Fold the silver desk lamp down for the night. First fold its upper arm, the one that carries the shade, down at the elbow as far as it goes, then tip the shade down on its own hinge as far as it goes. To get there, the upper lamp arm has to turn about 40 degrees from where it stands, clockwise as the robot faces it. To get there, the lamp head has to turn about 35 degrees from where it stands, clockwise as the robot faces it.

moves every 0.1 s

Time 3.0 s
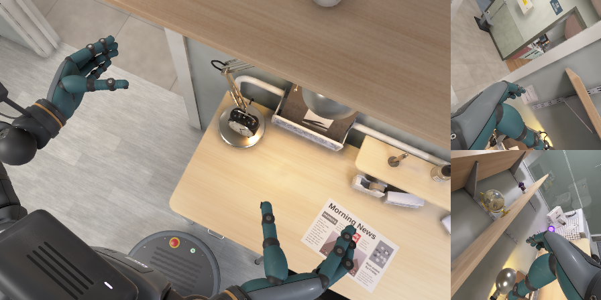C575 R531629262526533591596503471096t515488623i521606624m504606625r487607622l472604602e526643177 L452652335593504537536470412096t515512623i521394624m504394625r487393622l472396602e367683310

R499500499 L499500499
R504505502499499499500 L508504501503500503500
R512512507499496497500 L521511504507501508500
R520519513498495496500 L533518506509501512500
R525523516497494495500 L540523508510501513500
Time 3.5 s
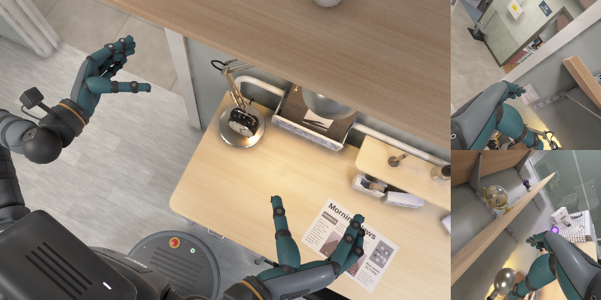C575 R537635267523535591597497477096t515488623i521606624m504606625r487607622l472604602e532648178 L463658338592513537538485409096t515512623i521394624m504394625r487393622l472396602e374684314

R526523517497494495500 L543525508510501513500
R526522516498494495500 L542526508510501513500
R525521516498494495500 L540525508511501513500
R525521516498495495500 L539525508511501513500e530502506
R521519514498496495500 L535522507509501511500
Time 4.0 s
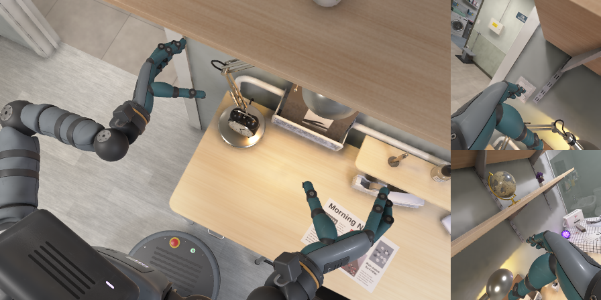C575 R552648277515537592599487489096t515488623i521606624m504606625r487607622l472604602e549670189 L486673343588528539536513408096t515512623i521394624m504394625r487393622l472396602e392687320

R514516511498496497500 L526517506507501509500e513469503
R510514509498497498500 L519514506505501507500e508456500
R509514507499497498500 L516513506505500506500e513461498
R511518508499496497500 L522517506506501508500e523465496
R515526510498496496500 L532524509508501511500e538464492
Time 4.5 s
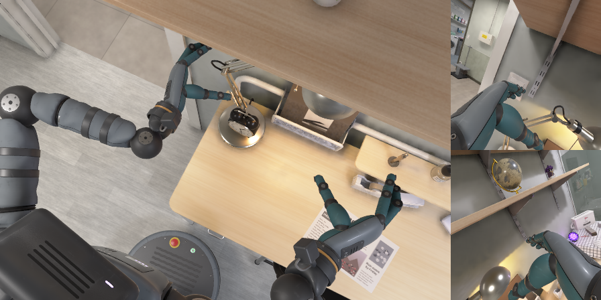C575 R559657283510539591598482497096t515488623i521606624m504606625r487607622l472604602e555696210 L500683348583537541531529410096t515512623i521394624m504394625r487393622l472396602e402668319

R516533512497495495500 L537529513510501513500e548469488
R514535512497494495500 L537531515511501514500e551482486
R510535512497494495500 L531528514510501514500e546494487
R507535512497494494500 L522523512509500512500e538500488
R505526509498496496500 L512516508507500509500e526504492
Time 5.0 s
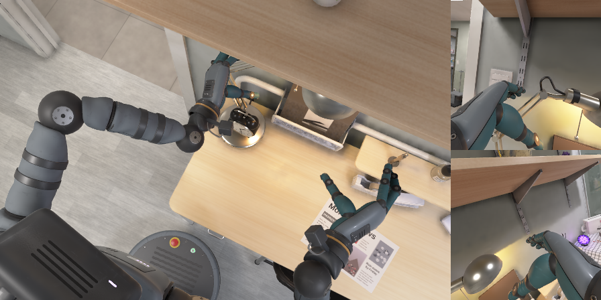C575 R566675289504543590596473508096t515488623i521606624m504606625r487607622l472604602e544720211 L516697355575547547521551417096t515512623i521394624m504394625r487393622l472396602e426659313

R501512503 L504508503e512505497
R498502500500500499500 Le504502499
L498500499
hold
R499499499
hold
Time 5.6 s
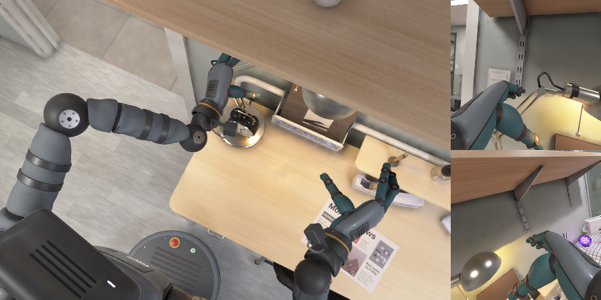C575 R567679290504544590595472510096t515488623i521606624m504606625r487607622l472604602e542723211 L518699356573548549519554418096t515512623i521394624m504394625r487393622l472396602e429660312

L497500498
hold
hold
hold
R502514505499497498500 L502500492500499500500
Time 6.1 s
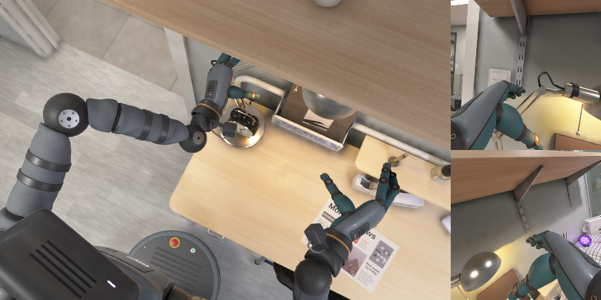C575 R567679291504544590595471510096t515488623i521606624m504606625r487607622l472604602e542723211 L517699356573548549519554418096t515512623i521394624m504394625r487393622l472396602e428660312

R505528511498494496500 L505501485500497501500
R507534514498494495500 L508506487501498502500e514510497
R506533515497494495500 L511510493503499504500e513519500
R505533516497494495500 L513515496505499507500e516522498
R506533516497494495500 L516522494506500510500e522521493
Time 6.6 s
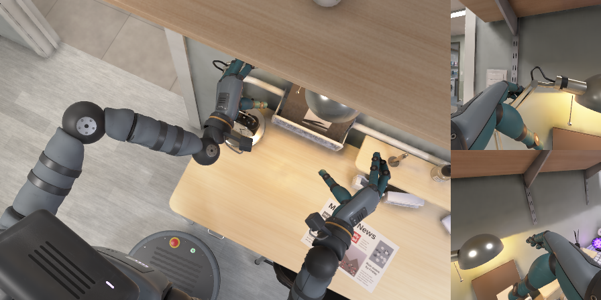C575 R570698299497549587590464523096t515488623i521606624m504606625r487607622l472604602e534731207 L523704351567551554517560422096t515512623i522390623m504394625r487393622l472396602e435665310

R507532517497494495500 L517527494506500512500i500504502e524520490
R506531518498494495500 L516528494506500513500i499506502e523520489
R505531518498494495500 L512528495505501513500e519519490
R505531518497494495500 L508527496504501512500i499505502e516519491
R505529519497495495500 L504523497503501509500i499503501
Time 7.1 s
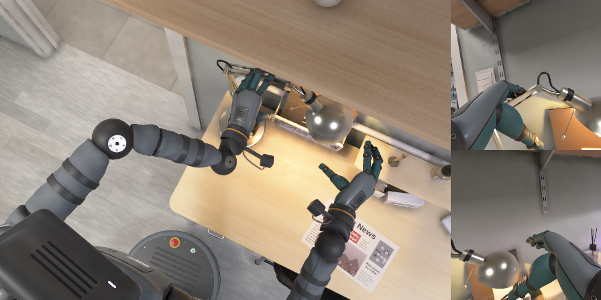C575 R574716310492554584583457536096t515488623i521606624m504606625r487607622l472604602e532732206 L531718349554559560502571429096t515512623i522395624m504394625r487393622l472396602e446675305

R505527520498495495500e506497509 L501519498502500506500
R503523517498494495500e508495508 L498514499
R502517513498495496500e510493505 L497510499499500501500i498504501
R501509506e507494503 L497506499
Re502498502
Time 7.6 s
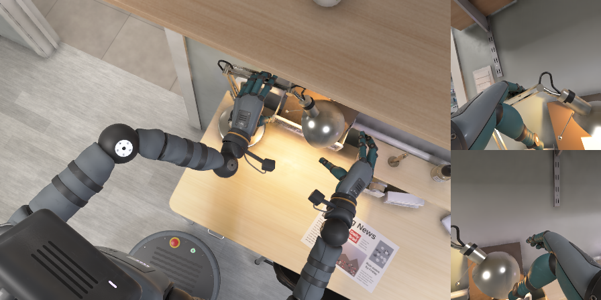C575 R577726317489557581577453543096t515488623i521606624m504606625r487607622l472604602e536730208 L531723349552560561499572430096t515512623i522394624m504394625r488392621l472395602e448678304

R498499499500500500500
Lr500502501
R497500502 L497501499499500500500
R490506512500499500500 L494493495i498505502r499503501
R482512523 L489483491l499501501
R477514524500498499500 L481477488e485483510
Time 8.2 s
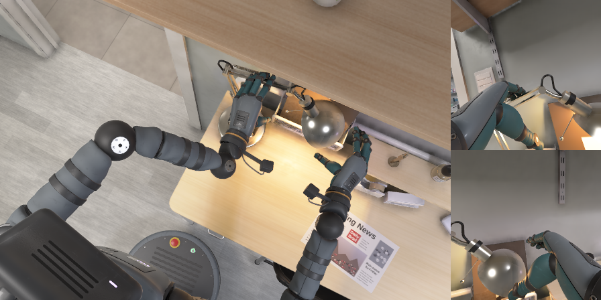C575 R573729322488557581577453544096t515488623i521606624m504606625r487607622l472604602e534732213 L529720347552560560499571430096t515512623i520397625m504394625r487394622l472395602e446675305

R477514519500498500500 L473477487i501499500e478482513
R482514511500499501500 L468481486i501497499r500499500
R486515505501499502500 L466485485i501496499
R486518503501499504500 L465490486l501499500
R483523504501499506500 L465493487
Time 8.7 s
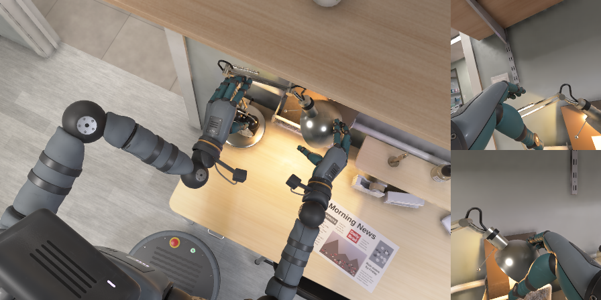C575 R564738328484556582577455546096t515488623i521607624m504609625r487607622l472604602e528737218 L513711340552560560499571430096t515512623i521395624m504394625r487393622l472396602e434664311

R480524506501498508500m500497501 L469496490
R478522506501498508500 L475497493e489490502
R478519506501498508500i500498501m500497501 L486498496
R478516506501497507500i500497501
R481511505500498505500m500497500 L498500500
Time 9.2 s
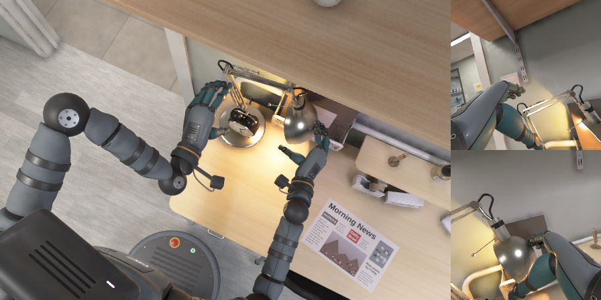C575 R553749332474550582581465547096t515488623i521608623m504607625r487607622l472604602e522741219 L502709336552560560499571430096t515512623i521394624m504394625r487393622l473397603e428660312

R484507504500499503500i500496502
R487502503i500495502
R490500502i500494502
R493499501i501494502
Ri501492503m500499500
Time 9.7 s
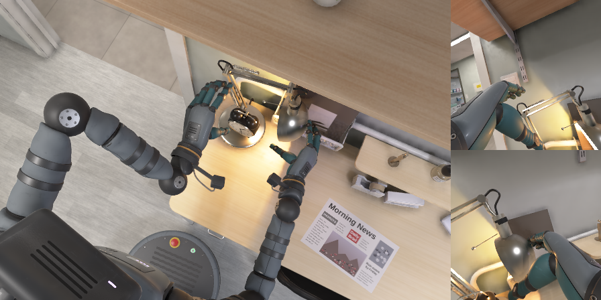C575 R548751333472549583582467547096t515488623i520610622m504606625r487607622l472604602e517743220 L503709336552560560499571430096t515512623i521394624m504394625r487393622l473397603e428660312

hold
Ri502490504
Ri502489504m501498501
Ri502488504
hold
Ri503487504 L497499500
hold
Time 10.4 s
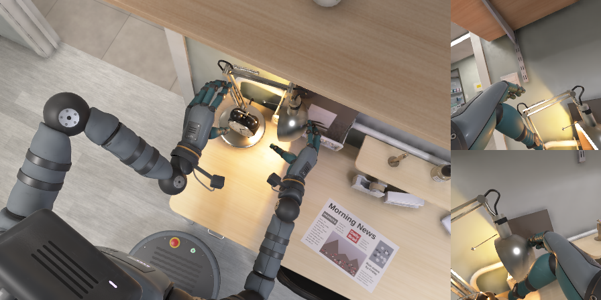C575 R548751333473549583582467547096t515488623i520609623m504606625r487607622l472604602e517743220 L502709337552560560499571430096t515512623i521394624m504394625r487393622l473397603e428660312

Ri503486505
hold
R494499501i502485505
R498494495
R505486485i502484505
R507477472m500501500e515493476
R503470461i501494502
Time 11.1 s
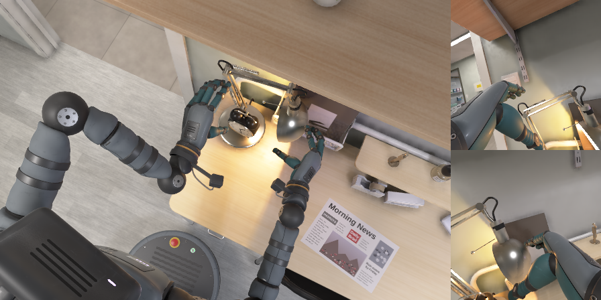C575 R550746327472550582582468548096t515488623i523594628m504605626r487607622l472604602e520742214 L502709337552560560499571430096t515512623i521394624m504394625r487393622l473397603e428660312

R499471459i499508498
R495477465i499512497
R495485477i499511497
R497492491i499506498
R498497499 L497500501
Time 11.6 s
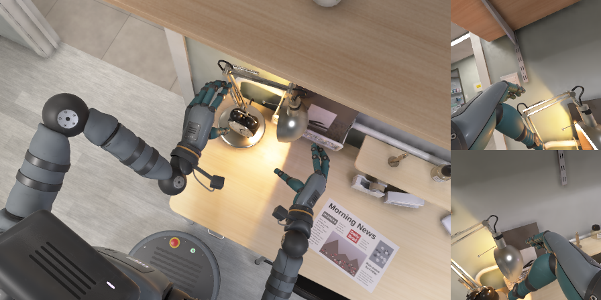C575 R549736312472550582582467548096t515488623i521604625m504606626r487607622l472604602e520739200 L502709336552560560499571430096t515512623i521394624m504394625r487393622l473397603e428660312

hold
hold
hold
hold
R498499498
hold
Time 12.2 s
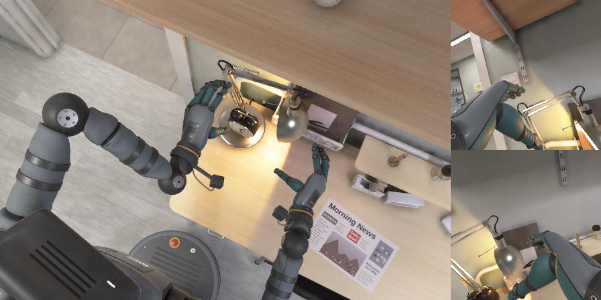C575 R549736312472550582581467548096t515488623i521606624m504606626r487607622l472604602e520739200 L502709337552560560499571430096t515512623i521394624m504394625r487393622l473397603e428660312

R498499499
hold
hold
hold
hold
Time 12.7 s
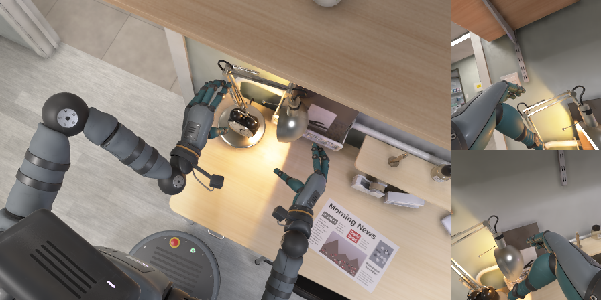C575 R549736312472550582581467548096t515488623i521606624m504606626r487607622l472604602e520739200 L502709337552560560499571430096t515512623i521394624m504394625r487393622l473397603e428660312

hold
hold
hold
hold
hold
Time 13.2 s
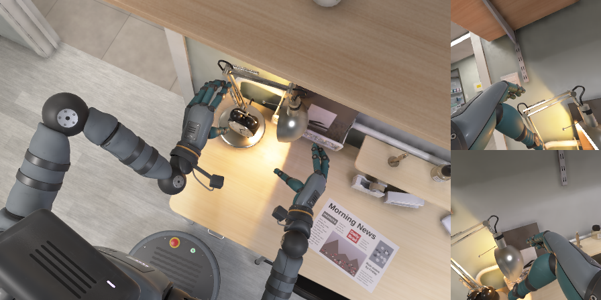C575 R549736312472550582581467548096t515488623i521606624m504606626r487607622l472604602e520739200 L502709337552560560499571430096t515512623i521394624m504394625r487393622l473397603e428660312

done
